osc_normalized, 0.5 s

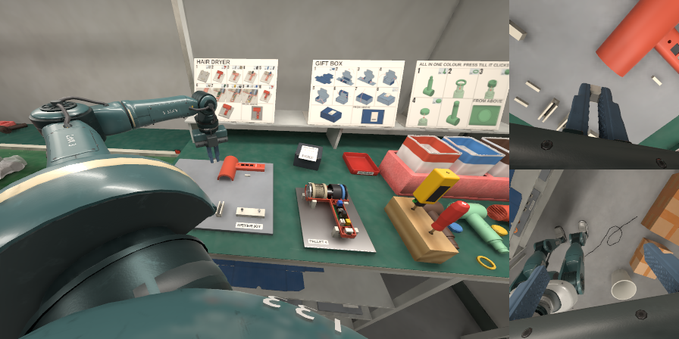R 281 -308 374, 0 0 -100, 0 -100 0, 110. L 339 556 143, 0 0 -100, 94 -35 0, 11. Base. Head 47 39. Camera 88 63 521, 53 57 -63, 73 -68 0

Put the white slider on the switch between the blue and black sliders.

[0.000, 0.000, 0.000, 0.000, 0.000, 0.000, -1.00, 0.313, -0.683, -0.001, -0.005, 0.001, -0.193, 1.00, 0.000, 0.000, 0.000, 0.000, 0.000]
